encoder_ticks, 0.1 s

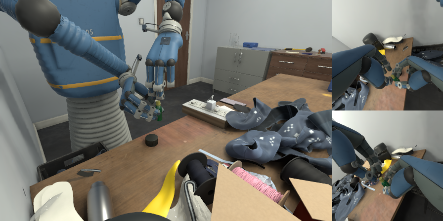R joints 79 -4 51 103 22 109 32, 623 61 108, 80 37 -47, 42 -91 0, 19, tips 27 51 198, 42 96 200, 11 95 200, -19 69 90. L joints 127 15 26 109 11 2 -65, 639 69 194, 0 0 -100, -62 79 0, 24, tips 27 -49 197, 41 -99 199, 11 -99 198, -18 -65 105. Torso joints 328. Camera 1138 -319 429, -68 58 -45, 65 76 -1
2952,2004,2626,3225,2297,3289,2418,19,27,51,198,42,96,200,11,95,200,-19,69,90,3492,2217,2341,3288,2176,2072,1309,24,27,-49,197,41,-99,199,11,-99,198,-18,-65,105,328

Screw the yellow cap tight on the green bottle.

2952,2004,2627,3225,2298,3289,2417,4,30,82,187,39,79,194,10,82,194,-18,69,90,3492,2218,2341,3288,2176,2072,1309,6,27,-57,195,41,-96,198,11,-96,197,-18,-65,103,328
